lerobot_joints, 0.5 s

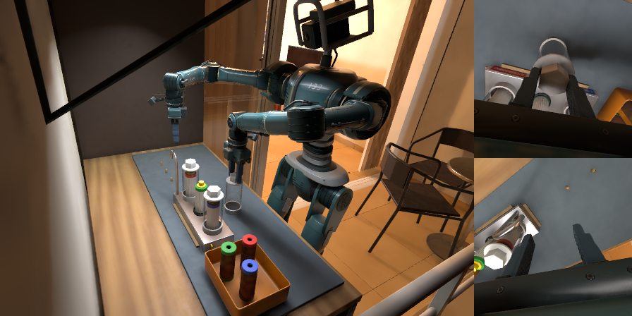R joints 93 47 -92 90 -88 90 -117, 507 -249 249, -1 1 -100, -33 -94 -1, 56. L joints 95 13 -108 105 -90 73 94, 368 -7 165, 0 0 -100, -4 100 0, 38. Torso joints 488. Base. Camera 824 744 671, -47 -77 -44, -87 49 7
{"right_j1.pos": 92.8, "right_j2.pos": 46.9, "right_j3.pos": -91.5, "right_j4.pos": 90.1, "right_j5.pos": -87.5, "right_j6.pos": 90.5, "right_j7.pos": -117.4, "right_grip.pos": 51, "left_j1.pos": 94.7, "left_j2.pos": 13.1, "left_j3.pos": -107.7, "left_j4.pos": 105.2, "left_j5.pos": -89.6, "left_j6.pos": 72.6, "left_j7.pos": 93.8, "left_grip.pos": 35, "t1.pos": 488.1, "forward.pos": 0.0, "left.pos": 0.0, "turn_left.pos": 0.0}

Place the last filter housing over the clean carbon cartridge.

{"right_j1.pos": 92.8, "right_j2.pos": 46.9, "right_j3.pos": -91.5, "right_j4.pos": 90.3, "right_j5.pos": -87.5, "right_j6.pos": 90.5, "right_j7.pos": -117.4, "right_grip.pos": 51, "left_j1.pos": 96.8, "left_j2.pos": 13.8, "left_j3.pos": -105.7, "left_j4.pos": 106.1, "left_j5.pos": -87.1, "left_j6.pos": 74.5, "left_j7.pos": 93.8, "left_grip.pos": 0, "t1.pos": 488.2, "forward.pos": 0.1, "left.pos": -0.1, "turn_left.pos": 0.0}
